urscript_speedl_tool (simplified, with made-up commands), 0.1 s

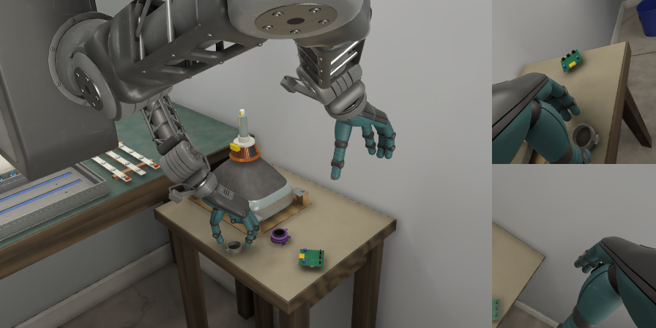R 174 419 757, 0 100 0, 74 0 68, 96, tips 15 -12 123, 21 106 124, 4 106 125, -13 107 122. L -68 685 893, 0 100 1, -99 0 12, 49, tips 15 -15 124, 24 -79 125, 6 -78 125, -10 -40 66. Base. Camera 714, -3 48 88, 100 6 0

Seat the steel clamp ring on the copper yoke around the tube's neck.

right: speedl(in_tool([0.000, 0.000, 0.000, 0.00, 0.00, 0.00]), a=5)
right: rq_move(0)
right: set_thumb([0.000, 0.000, 0.000])
right: set_index([0.000, 0.000, 0.000])
right: set_middle([0.000, 0.000, 0.000])
right: set_ring([0.000, 0.000, 0.000])
left: speedl(in_tool([-0.004, 0.002, 0.038, 0.00, 0.00, 0.04]), a=5)
left: rq_move(153)
left: set_thumb([0.000, 0.000, 0.000])
left: set_index([0.000, 0.000, 0.000])
left: set_middle([0.000, 0.000, 0.000])
left: set_ring([0.000, 0.000, 0.000])
set_base([0.000, 0.000, 0.00])
